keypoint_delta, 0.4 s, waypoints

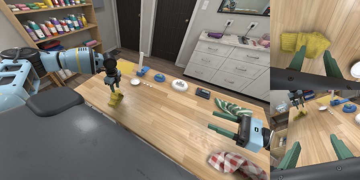R 331 376 179, -70 34 63, 68 2 74, 68. L -134 467 452, 0 100 1, 45 -1 89, 41. Base. Head 32 47. Camera 1392, 0 73 68, 100 0 0

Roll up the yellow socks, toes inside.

L516525505522500481477500520 B500500500 E500500
